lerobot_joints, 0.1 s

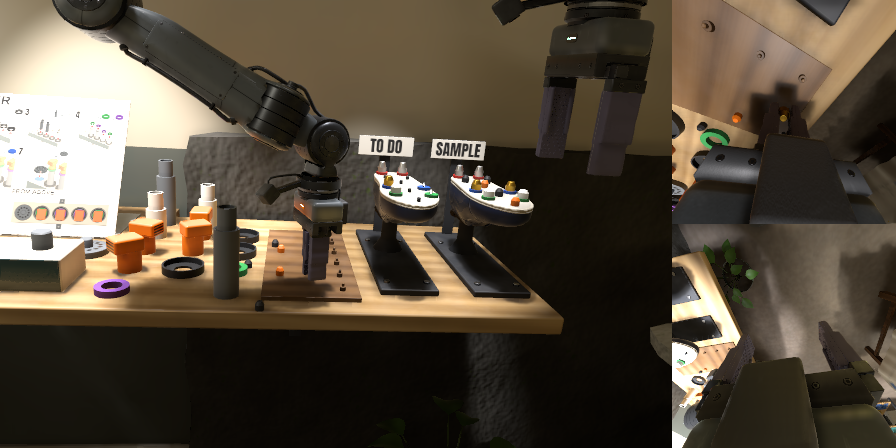R joints 20 -6 -16 82 0 -103 17, 525 -101 285, 0 0 -100, 0 -100 0, 94. L joints -17 -9 -3 83 24 -65 -4, 287 188 42, 0 0 -100, 30 -95 0, 17. Torso joints 710. Base. Camera 239 -600 345, 10 96 -27, 99 -8 6
{"right_j1.pos": 19.5, "right_j2.pos": -5.8, "right_j3.pos": -15.6, "right_j4.pos": 82.3, "right_j5.pos": -0.4, "right_j6.pos": -102.6, "right_j7.pos": 17.0, "right_grip.pos": 100, "left_j1.pos": -16.6, "left_j2.pos": -9.4, "left_j3.pos": -3.2, "left_j4.pos": 82.8, "left_j5.pos": 23.6, "left_j6.pos": -64.5, "left_j7.pos": -3.7, "left_grip.pos": 18, "t1.pos": 710.2, "forward.pos": 0.0, "left.pos": 0.0, "turn_left.pos": 0.0}

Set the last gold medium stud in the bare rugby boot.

{"right_j1.pos": 19.5, "right_j2.pos": -5.8, "right_j3.pos": -15.6, "right_j4.pos": 82.3, "right_j5.pos": -0.4, "right_j6.pos": -102.6, "right_j7.pos": 17.0, "right_grip.pos": 100, "left_j1.pos": -15.8, "left_j2.pos": -10.4, "left_j3.pos": -2.5, "left_j4.pos": 88.1, "left_j5.pos": 31.8, "left_j6.pos": -69.5, "left_j7.pos": 1.2, "left_grip.pos": 11, "t1.pos": 710.2, "forward.pos": 0.0, "left.pos": 0.0, "turn_left.pos": 0.0}
